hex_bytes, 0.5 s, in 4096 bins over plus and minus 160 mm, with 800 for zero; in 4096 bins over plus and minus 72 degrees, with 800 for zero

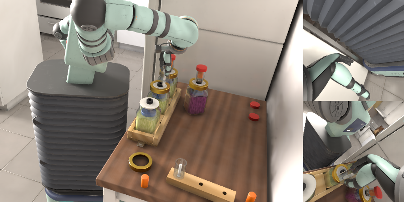R 85 482 935, -1 100 -1, -25 1 97, 27, tips 13 18 105, 17 58 105, 3 58 106. L -207 1009 1489, 0 100 0, -68 0 73, 81, tips 13 10 103, 18 -89 104, 3 -89 105. Base. Camera 1521, 4 55 84, 100 -8 0

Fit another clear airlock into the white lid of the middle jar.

81C97F80B8057FB7BDD83800800800800800800800800800800800800800800800000800800800800800800800800800800800800
